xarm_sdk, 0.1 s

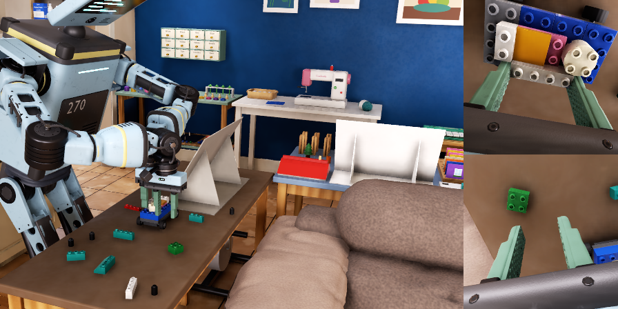R 502 -210 112, 1 0 -100, -100 0 -1, 38. L 368 -49 70, 0 0 -100, 0 -100 0, 62. Base. Camera 1056 -1364 655, -29 92 -28, 95 31 4
right.set_servo_cartesian([501.9, -210.4, 112.3, -179.5, -0.1, -89.9])
right.set_gripper_position(296)
left.set_servo_cartesian([367.8, -49.3, 70.2, 179.8, -0.1, 0.1])
left.set_gripper_position(482)
base.move(0.0, 0.0, 0.0)

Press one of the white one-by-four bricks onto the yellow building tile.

right.set_servo_cartesian([502.6, -210.5, 111.7, -179.6, -0.1, -90.0])
left.set_servo_cartesian([367.8, -48.0, 61.4, 179.8, 0.1, 0.2])
left.set_gripper_position(405)
